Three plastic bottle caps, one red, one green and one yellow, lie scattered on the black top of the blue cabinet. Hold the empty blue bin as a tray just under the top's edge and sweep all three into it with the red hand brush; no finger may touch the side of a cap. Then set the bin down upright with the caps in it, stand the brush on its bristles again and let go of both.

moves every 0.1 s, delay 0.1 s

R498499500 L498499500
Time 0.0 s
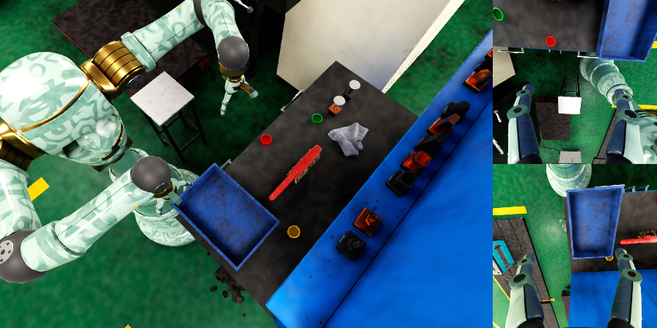C569 R458657291500600500568500573083t500451596i500549597e405623258 L493655357500600500432500427083t500550596i500451597e472631413

R498501500 L498501500
R498505500e503513500 L498505500e502507499
R498510500e504523499 L498510500e502514498
R499515500e504527499 L499515500e502519498
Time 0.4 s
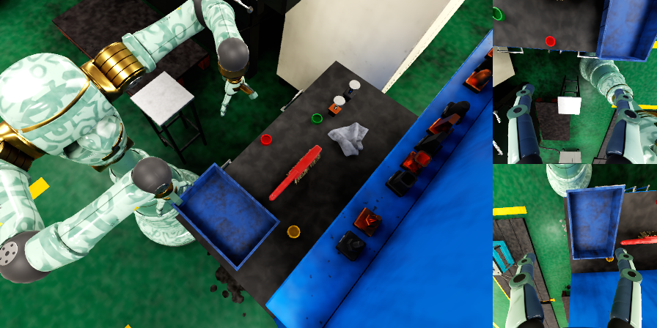C569 R458659291500600500568500573083t500450596i500549597e405625258 L493657357500600500432500427083t500550596i500451597e472633413

R499520500e504530499 L499519500e502523498
R498524500e504533499 L498523500e502526498
R498527500e504535499 L498527500e501527499
R498526500e504532499 L498526500e501525499
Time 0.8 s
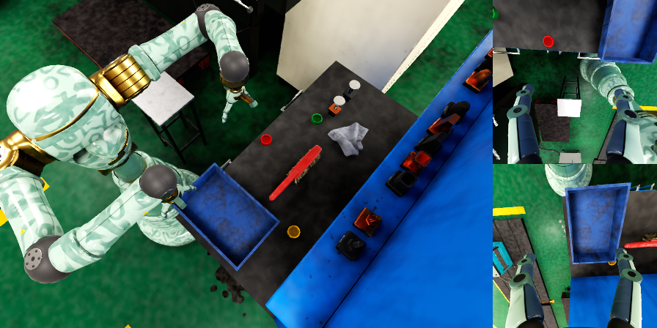C569 R458669291500600500568500573083t500450596i500549597e407638257 L493667357500600500432500427083t500550596i500451597e472643413

R498524500e503530499 L498523500e501524499
R498522500e503528499 L498521500e502523498
R498521500e503527500 L498521500e502523498
R498521500e504527500 L499521500e502523498
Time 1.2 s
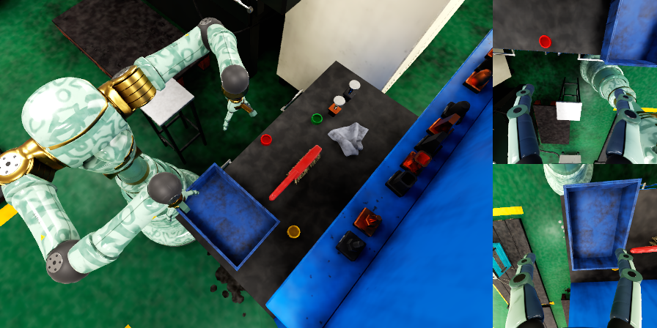C569 R458679291500600500568500573083t500450596i500549597e408651256 L493677357500600500432500427083t500550596i500451597e473654413

R499523500e504528499 L499523500e502524498
R499523500e504528499 L498522500e502524498
R498521500e503527499 L498521500e502523498
R498521500e503527499 L498522500e502523499
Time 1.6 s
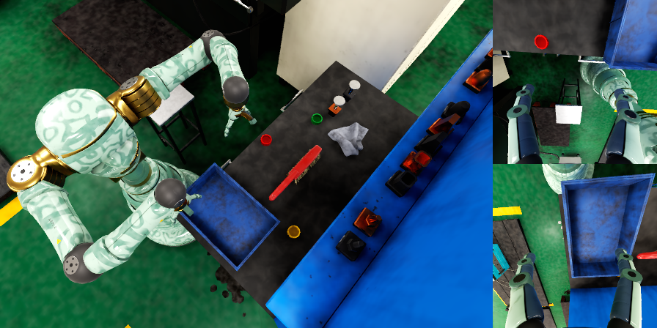C569 R458691291500600500568500573083t500450596i500549597e409666256 L493689357500600500432500427083t500550596i500451597e473667413

R498521500e504527499 L498521500e502522499
R498520500e504525499 L498519500e502521498
R498520500e503525499 L498519500e502521498
R498520500e504526499 L499520500e502521499
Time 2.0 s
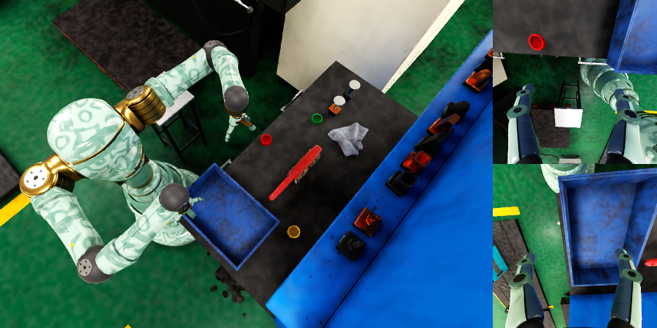C569 R458699291500600500568500573083t500450596i500549597e410675255 L493697357500600500432500427083t500550596i500451597e473675413

R499520500e504525500 L499520500e501520499
R499518501e504523500 L498517500e501519499
R498516501e504522500 L498516501e502519498
R498513500e504521500 L498513501e502519498
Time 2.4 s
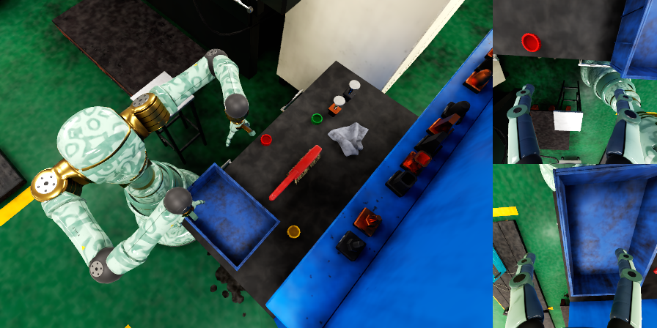C569 R458708291500600500568500573083t500450596i500549597e412688255 L493706357500600500432500427083t500550596i500451597e473686413

R498508500e504516500 L498508500e503514497
Re503508501 Le501506497
hold
hold
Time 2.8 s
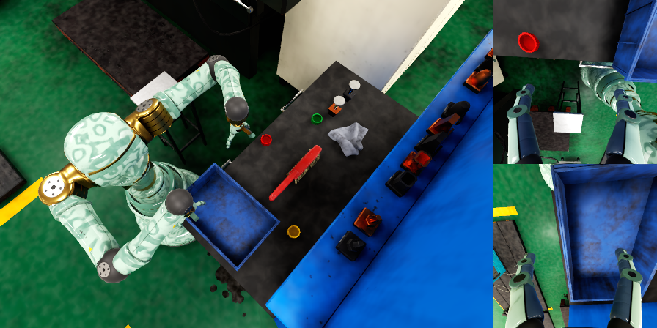C569 R458710291500600500568500573083t500450596i500549597e413692255 L493708357500600500432500427083t500550596i500451597e474690412

hold
L499500500
Rt500503500i500495500 Lt500497500i500505500
R499500499501500499500t500512500i500488500 L501500499501502500500t500488500i500512500
R499501498502500498500t500512500i500489500e497497497 L505501498502505500500t500488500i500512500
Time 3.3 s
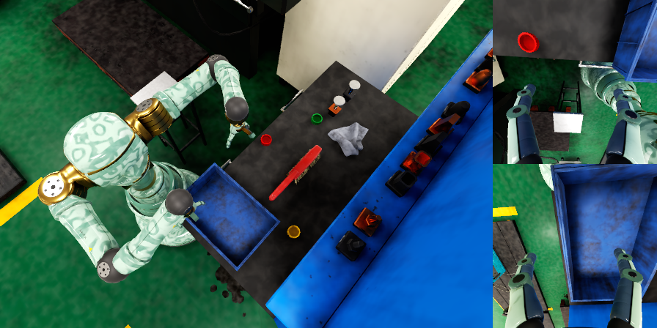C569 R458710291500600500568500573082t500453597i500546597e413692255 L493709357500600500432500427082t500547597i500454597e474690412

R500502496503500497500t500510499i500490499e493497494 L511502495504510500500t500490500i500511500
R501503495504500496500t500507500i500489500e493499494 L516503493505515500500t500493500i500504500
R502504493504500496500t500505500i500489500e491501493 L519504492506517500500t500495500i500504500
R502504493505500495500t500505500i500489500e491501493 L520504492507517499500t500500501i500506500
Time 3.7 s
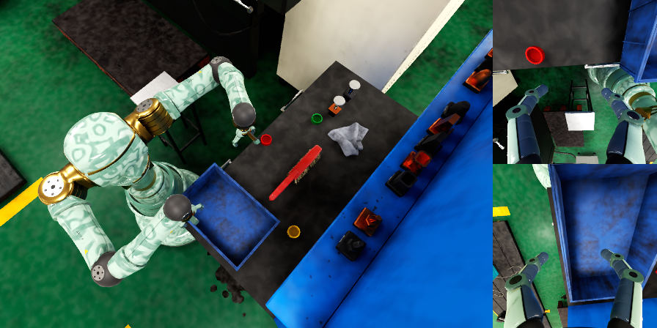C569 R459712289505600505568493573054t500466597i500531597e410691252 L499710355500600506420504440058t500534597i500465597e477688409

R501504493505500495500t500505500i500495500e489502492 L520504492507517499500t500488500i500528495
R501504493505500495500t500507500i500496500e492503494 L520504492506517500500t500499500i500501500
R502503494505500495500t500507500e493505495 L520504492506517500500t500501499i500494500
R502503494505500495500t500505499i500484496e492507495 L520504492507518500500
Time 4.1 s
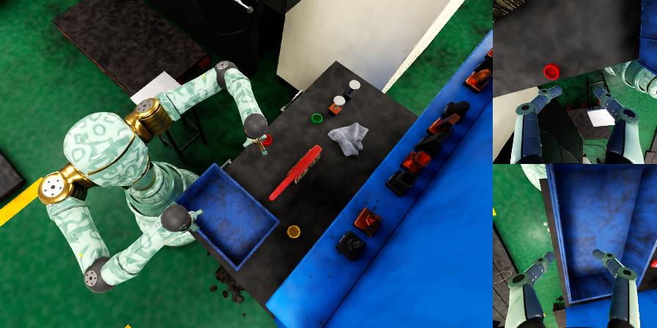C569 R461714286512599512567483572039t500473597i500524597e406692249 L508712351503599516408509463040t500529597i500478597e481685402

R501503493505500495500t500503500i500499500 L520504492507518500500
R501504493505500495500 L520504492506518500500
R502504493506500495500 L520504492506517500500
R502504493506500495500 L520503492507517500500
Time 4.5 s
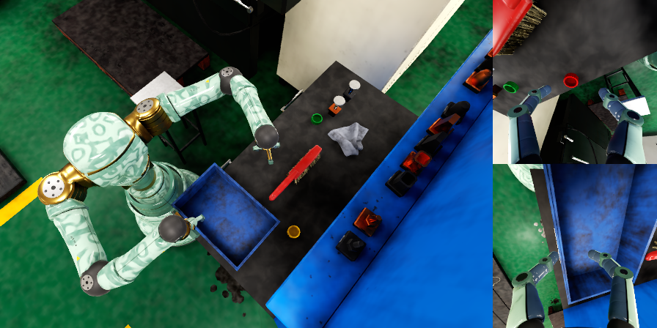C569 R462715284519596520566473570032t500477596i500520597e402695247 L518714348508597524401511490052t500532597i500469597e485683394

R501504493505500495500 L520504492507518500500
R501504493505500495500 L520504492507518500500
R502503494505500495500 L520504492507518499500
R502503493505500495500e495513499 L520504492506518499500
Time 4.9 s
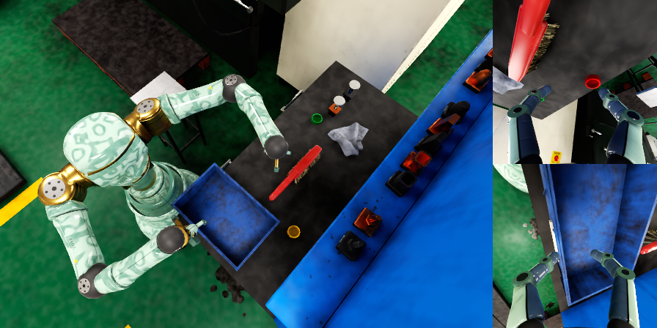C569 R464717281526593528563462568034t500478597i500522597e399699245 L528716345515594532402510518052t500532597i500469597e488682386

R501504494505500495500 L519503492506517500500
R501504494505500495500 L519503492506517500500
R501502496504500496500 L519504492507517500500
R500501497 L520504492507518500500
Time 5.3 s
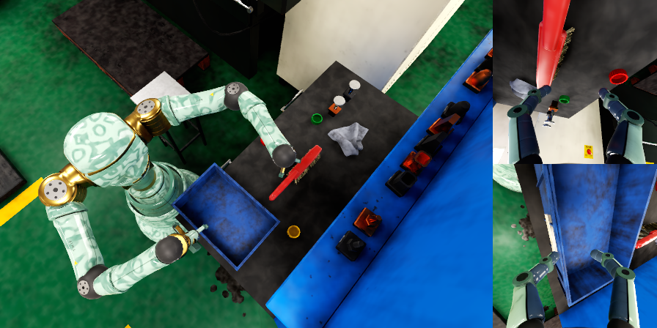C569 R465719278532588534560453565034t500478597i500522597e396704244 L537718341524591535410507543052t500532597i500469597e490682379

R499500499501499499500 L520503493506517500500
L518503493506516500500e501498481
R498500500500500500500 L513503495505513500500
L508501497503508499500
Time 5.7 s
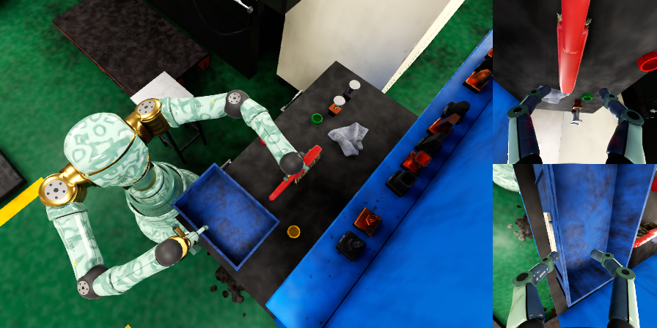C569 R465719278533587536559451564034t500478597i500522597e395705244 L546720338532587537423501564052t500532597i500469597e491682372

L503500498501504499500
hold
R499499500 L498499500500500500500
hold
hold
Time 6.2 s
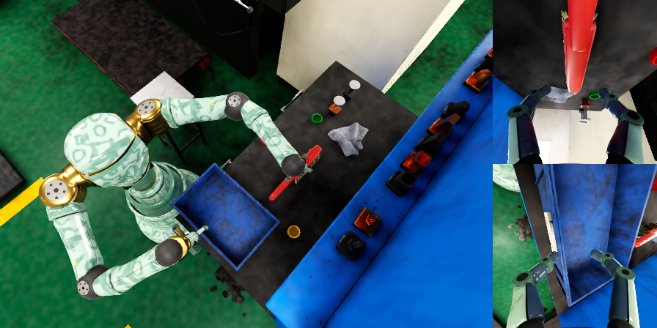C569 R465719277533587536559451564034t500478597i500522597e395705244 L548721338534586537427500568052t500532597i500469597e491682370

hold
R498499501 L498498501
R497499501 L497497501
hold
R498499500
L498499500
